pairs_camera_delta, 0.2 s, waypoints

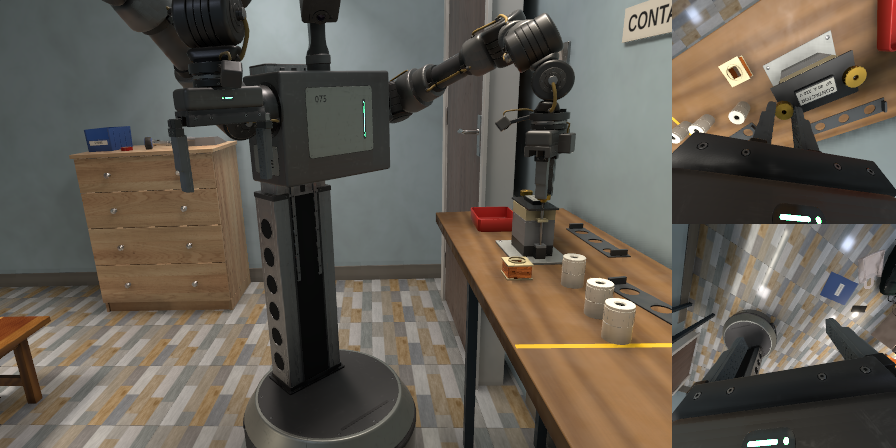R -152 -67 635, 5 96 27, -78 21 -60, 110. L 411 -65 886, 5 96 26, 67 -23 70, 23. Base. Camera 1160, -5 -96 -27

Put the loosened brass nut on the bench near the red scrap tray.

R: position x=-1 y=+0 z=+0 | L: position x=+8 y=-19 z=+27 rotation rx=+0.6 ry=+9.9 rz=+2.7 grip=-23
